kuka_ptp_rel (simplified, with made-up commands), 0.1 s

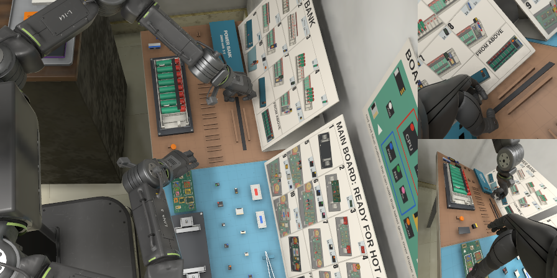R joints 83 29 -102 124 41 -63 68, 412 27 936, 0 0 -100, 76 65 0, 81, tips 13 -10 103, 18 89 104, 3 90 105, -10 90 102, -24 88 86. L joints 89 43 -117 85 56 -40 63, 619 230 880, -3 0 -100, -100 4 3, 11, tips 14 -23 91, 15 -56 92, 6 -37 62, -8 -34 55, -18 -33 50. Torso joints 748. Base. Camera 417 -417 2140, 7 39 -92, 99 -16 1

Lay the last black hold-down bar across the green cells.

L: PTP_REL {A1 -0.26, A2 -0.04, A3 0.03, A4 -0.07, A5 -0.28, A6 0.11, A7 0.19}
L: GRIP(10.7)
